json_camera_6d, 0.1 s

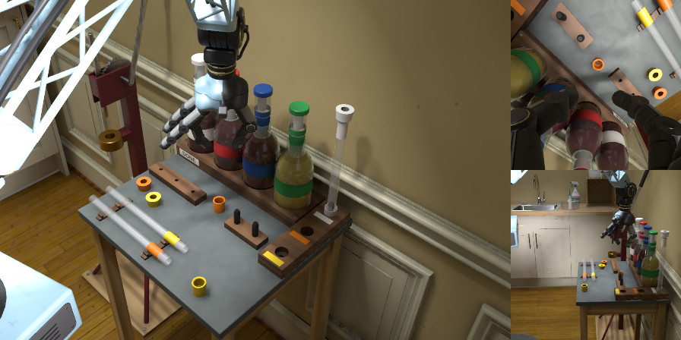R -76 -65 1212, -4 77 63, -100 -2 -4, 43, tips 0 -34 176, 30 125 157, 0 32 178, -30 125 157. Camera 935, 1 -77 -63
{"arm": {"position": [-0.076, -0.065, 1.212], "rotation": [0.021, 0.634, -0.773, -0.999, -0.017, -0.041], "gripper": 0.043, "thumb": [0.000, -0.034, 0.176], "index": [0.030, 0.125, 0.157], "middle": [0.000, 0.032, 0.178], "ring": [-0.030, 0.125, 0.157]}}

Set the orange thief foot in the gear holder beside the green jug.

{"arm": {"position": [-0.089, -0.014, 1.252], "rotation": [0.021, 0.635, -0.772, -0.999, -0.023, -0.046], "gripper": 0.043, "thumb": [0.000, -0.034, 0.176], "index": [0.030, 0.125, 0.157], "middle": [0.000, 0.032, 0.178], "ring": [-0.030, 0.124, 0.157]}}
